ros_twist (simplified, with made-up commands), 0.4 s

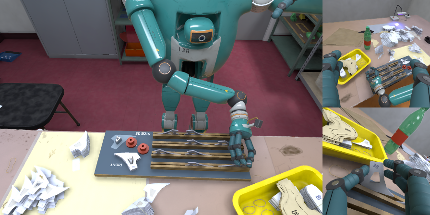R 550 157 88, 96 -1 -28, 16 -81 56, 26, tips 0 -22 146, 12 21 147, -12 22 147. L 405 221 496, 76 -41 -50, -44 -90 7, 126, tips 0 75 145, 12 -74 147, -12 -74 147. Base. Camera 881 -97 716, -67 -4 -74, -5 100 -1

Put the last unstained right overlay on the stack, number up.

right_twist: {linear: {x: 0.030, y: -0.002, z: 0.117}, angular: {x: -0.01, y: 0.16, z: 0.00}}
right_gripper: {position: 0.023}
right_thumb: {thumb_x: 0.000, thumb_y: 0.002, thumb_z: -0.002}
right_index: {index_x: 0.000, index_y: 0.000, index_z: 0.000}
right_middle: {middle_x: 0.000, middle_y: 0.000, middle_z: 0.000}
left_twist: {linear: {x: 0.000, y: 0.000, z: 0.000}, angular: {x: 0.00, y: 0.00, z: 0.00}}
left_gripper: {position: 0.126}
left_thumb: {thumb_x: 0.000, thumb_y: 0.000, thumb_z: 0.000}
left_index: {index_x: 0.000, index_y: 0.000, index_z: 0.000}
left_middle: {middle_x: 0.000, middle_y: 0.000, middle_z: 0.000}
cmd_vel: {linear: {x: 0.000, y: 0.000}, angular: {z: 0.000}}
